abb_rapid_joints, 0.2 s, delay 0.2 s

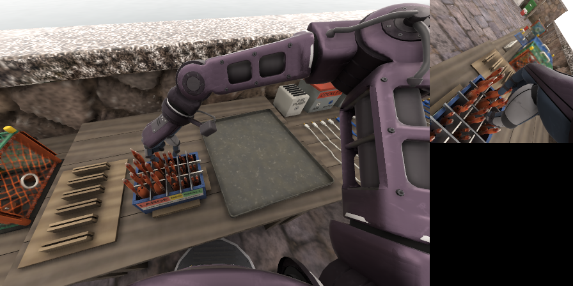R joints 118 18 -104 112 132 -41 -34, 338 116 226, 4 5 -100, -36 93 3, 20, tips 13 16 105, 13 62 105, 6 37 62, -8 33 56, -18 33 50. Torso joints 637. Base. Head -1 50. Camera 128 -3 522, 64 -2 -77, -3 -100 0
MoveAbsJ [117.6,18.4,-103.9,112.1,131.8,-40.8,-34.5], vmax, fine, tool0;
g_MoveTo 20.3;
Set_thumb [12.8,16.4,104.7];
Set_index [12.8,61.9,105.2];
Set_middle [5.5,36.7,61.8];
Set_ring [-8.1,33.4,55.5];
Set_little [-17.6,32.9,49.6];
Set_torso [637.5];
Set_base [0.0,0.0,0.0];
Set_head [-1.5,50.0];

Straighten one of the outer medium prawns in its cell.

MoveAbsJ [111.7,15.5,-103.5,99.9,142.3,-50.8,-24.9], vmax, fine, tool0;
g_MoveTo 20.0;
Set_thumb [12.7,16.5,104.7];
Set_index [12.7,61.7,105.2];
Set_middle [5.5,36.9,61.4];
Set_ring [-8.2,33.4,55.5];
Set_little [-18.3,32.9,49.8];
Set_base [-0.2,0.1,0.0];
